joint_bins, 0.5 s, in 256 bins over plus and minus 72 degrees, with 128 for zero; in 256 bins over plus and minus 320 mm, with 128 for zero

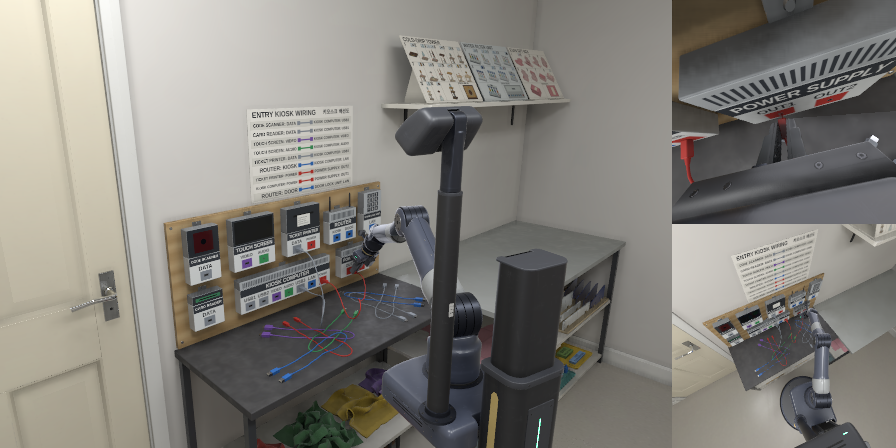R joints 14 66 42 25 42 -44, 797 -121 97, 56 16 -81, 26 -96 0, 11. Torso joints 442. Base. Camera -829 842 820, 85 -46 -27, -48 -88 0

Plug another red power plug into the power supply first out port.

127 132 120 126 131 132 0 128 128 128 128
